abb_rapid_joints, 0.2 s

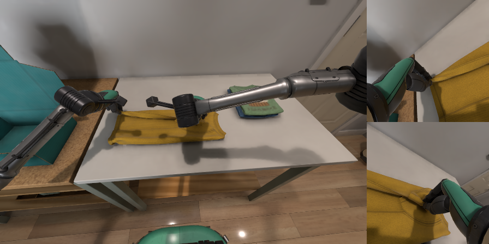R joints 110 28 -112 115 -137 90 -64, 532 -69 47, 21 -8 -98, 90 -37 22, 0, tips 13 38 125, 20 49 125, 4 49 126, -12 47 121, -28 49 109. L joints 38 46 -28 113 26 -69 38, 595 229 34, 21 0 -98, -98 1 -21, 0, tips 13 -41 124, 17 -53 126, 4 -51 125, -12 -47 121, -27 -49 109. Torso joints 180. Base. Camera 175 -6 422, 66 -5 -75, -6 -100 1
T_ROB_R: MoveAbsJ [110.5,28.1,-111.7,114.9,-137.1,90.4,-63.8], vmax, fine, tool0;
T_ROB_R: g_MoveTo 0.0;
T_ROB_R: Set_thumb [13.4,37.6,124.9];
T_ROB_R: Set_index [19.5,49.1,125.2];
T_ROB_R: Set_middle [4.0,49.3,125.9];
T_ROB_R: Set_ring [-12.3,47.2,121.4];
T_ROB_R: Set_little [-27.8,48.6,109.5];
T_ROB_L: MoveAbsJ [38.4,45.7,-28.2,112.7,25.6,-69.1,38.0], vmax, fine, tool0;
T_ROB_L: g_MoveTo 0.0;
T_ROB_L: Set_thumb [13.0,-40.6,124.3];
T_ROB_L: Set_index [17.1,-52.9,126.1];
T_ROB_L: Set_middle [3.7,-50.9,125.3];
T_ROB_L: Set_ring [-12.3,-47.0,121.2];
T_ROB_L: Set_little [-27.1,-48.9,108.7];
Set_torso [180.3];
Set_base [0.0,0.0,0.0];

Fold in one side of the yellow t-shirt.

T_ROB_R: MoveAbsJ [109.6,27.0,-112.5,115.7,-138.3,92.8,-60.9], vmax, fine, tool0;
T_ROB_R: Set_thumb [18.1,66.0,112.9];
T_ROB_R: Set_index [19.5,33.2,118.0];
T_ROB_R: Set_middle [4.8,40.8,121.5];
T_ROB_R: Set_little [-27.7,49.4,109.5];
T_ROB_L: MoveAbsJ [36.6,46.2,-27.9,113.6,23.9,-67.2,39.0], vmax, fine, tool0;
T_ROB_L: Set_thumb [17.8,-66.5,112.4];
T_ROB_L: Set_index [19.1,-35.7,118.8];
T_ROB_L: Set_middle [4.6,-43.7,121.6];
T_ROB_L: Set_ring [-12.3,-47.4,121.2];
T_ROB_L: Set_little [-27.1,-49.4,109.2];
